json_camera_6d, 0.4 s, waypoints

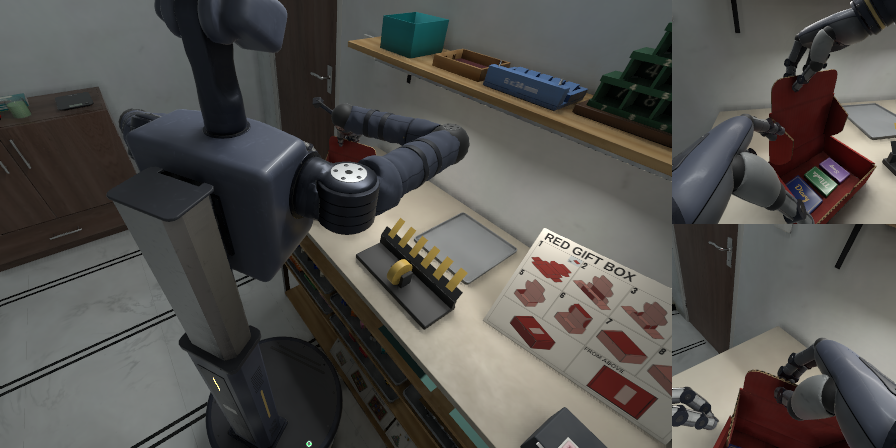R 19 -284 1134, -25 49 83, 53 -65 54, 0, tips 15 46 122, 22 58 124, 7 58 124, -10 43 56, -22 41 51. L -113 -213 1149, 55 80 23, -73 60 -34, 96, tips 15 12 123, 24 -106 124, 6 -107 125, -10 -40 66, -22 -39 59. Base. Camera 807, 2 -74 -67
{"right": {"position": [0.019, -0.284, 1.134], "rotation": [-0.809, -0.579, 0.102, 0.533, -0.650, 0.542], "gripper": 0.000, "thumb": [0.015, 0.046, 0.122], "index": [0.022, 0.058, 0.124], "middle": [0.007, 0.058, 0.124], "ring": [-0.010, 0.043, 0.056], "little": [-0.022, 0.041, 0.051]}, "left": {"position": [-0.113, -0.213, 1.149], "rotation": [0.410, -0.014, -0.912, -0.728, 0.598, -0.337], "gripper": 0.096, "thumb": [0.015, 0.012, 0.123], "index": [0.024, -0.106, 0.124], "middle": [0.006, -0.107, 0.125], "ring": [-0.010, -0.040, 0.066], "little": [-0.022, -0.039, 0.059]}, "base": [0.000, 0.000, 0.000]}

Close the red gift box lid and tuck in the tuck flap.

{"right": {"position": [0.019, -0.282, 1.136], "rotation": [-0.809, -0.579, 0.103, 0.533, -0.648, 0.544], "gripper": 0.000, "thumb": [0.018, 0.072, 0.109], "index": [0.020, 0.041, 0.117], "middle": [0.006, 0.044, 0.117], "ring": [-0.010, 0.044, 0.055], "little": [-0.021, 0.041, 0.051]}, "left": {"position": [-0.100, -0.170, 1.139], "rotation": [0.174, 0.386, -0.906, -0.915, 0.404, -0.004], "gripper": 0.096, "thumb": [0.015, 0.012, 0.123], "index": [0.023, -0.107, 0.124], "middle": [0.006, -0.107, 0.125], "ring": [-0.010, -0.040, 0.066], "little": [-0.021, -0.040, 0.059]}, "base": [0.000, 0.000, 0.000]}
